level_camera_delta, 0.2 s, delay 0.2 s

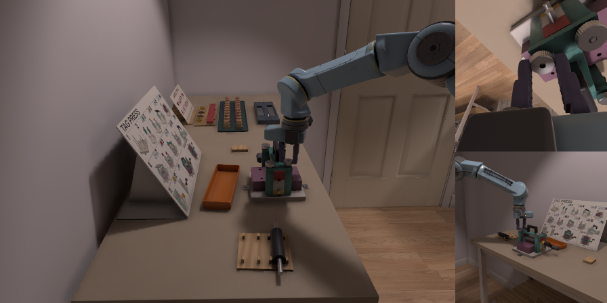R 167 401 837, 0 100 -2, -94 0 35, 25. Base. Camera 529, -1 41 91, 100 3 0

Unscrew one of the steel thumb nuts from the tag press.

R501496502500485501476 B500500500
